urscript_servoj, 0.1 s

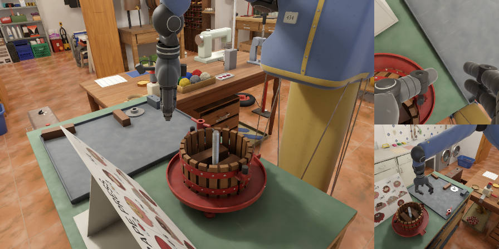R joints 116 13 -120 97 -72 20 -67, 776 -17 189, 1 -13 -99, -55 -83 10, 41, tips 0 -10 176, 15 50 178, -15 56 179. Torso joints 728. Base. Camera 1109 561 520, -50 -71 -49, -81 59 -4
servoj([2.0257, 0.2217, -2.0901, 1.6892, -1.2505, 0.3538, -1.1650])
rq_move(186)
set_thumb([0.000, -0.010, 0.176])
set_index([0.015, 0.050, 0.178])
set_middle([-0.015, 0.056, 0.179])
set_torso([0.728])
set_base([0.000, 0.000, 0.0000])

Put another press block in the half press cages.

servoj([2.0256, 0.3128, -2.1102, 1.6932, -1.2686, 0.3682, -1.1419])
set_thumb([0.000, -0.010, 0.175])
set_index([0.015, 0.051, 0.179])
set_base([0.000, 0.000, -0.0005])
